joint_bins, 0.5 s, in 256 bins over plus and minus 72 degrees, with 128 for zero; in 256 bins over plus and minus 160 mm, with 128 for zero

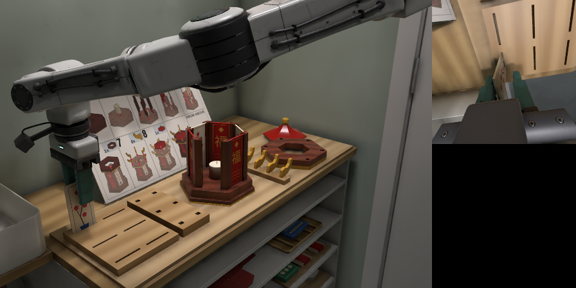R joints -67 74 96 49 -81 -75 107, 812 380 104, 0 0 -100, -100 -1 0, 31. Torso joints 523. Base. Camera 91 784 527, 62 -69 -38, -75 -66 -1

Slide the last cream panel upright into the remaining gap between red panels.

128 127 128 127 129 129 128 1 128 128 128 128
